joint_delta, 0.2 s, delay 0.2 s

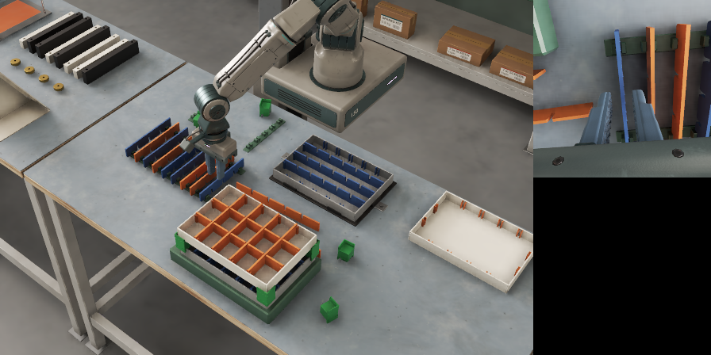R joints 62 44 -41 99 36 50 -29, 57 -530 63, 0 -1 -100, -100 -1 0, 20. Torso joints 530. Base. Camera 1010 -1481 1345, -46 55 -70, 77 63 0

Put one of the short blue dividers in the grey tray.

R520526527501523477483500 B500500500
